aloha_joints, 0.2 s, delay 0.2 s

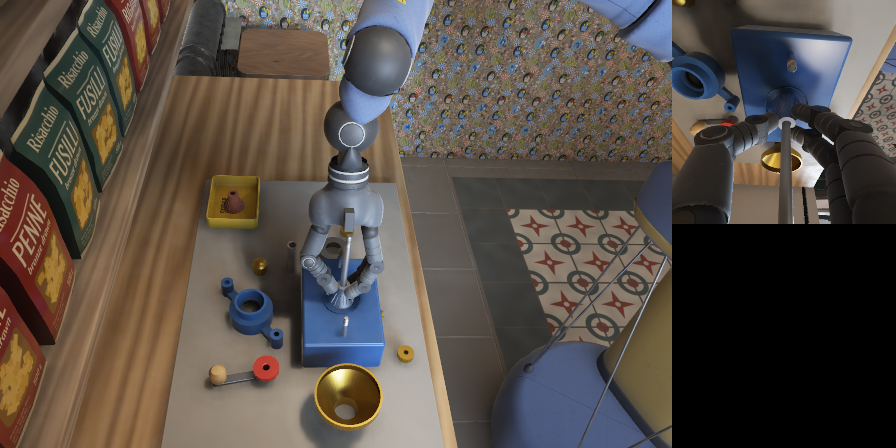R joints 117 40 -121 106 -54 18 -4, 794 -159 124, 9 29 -95, -95 31 0, 10, tips 0 -17 176, 15 18 178, -15 14 177. Torso joints 590. Camera 1049 344 843, -29 -63 -72, -93 36 7
[2.041, 0.698, -2.117, 1.846, -0.935, 0.314, -0.072, 0.07, 0.000, -0.017, 0.176, 0.015, 0.018, 0.178, -0.015, 0.014, 0.177, 0.590]

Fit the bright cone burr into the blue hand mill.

[2.062, 0.704, -2.104, 1.848, -0.954, 0.332, -0.070, 0.14, 0.000, -0.023, 0.176, 0.015, 0.024, 0.178, -0.015, 0.020, 0.178, 0.590]
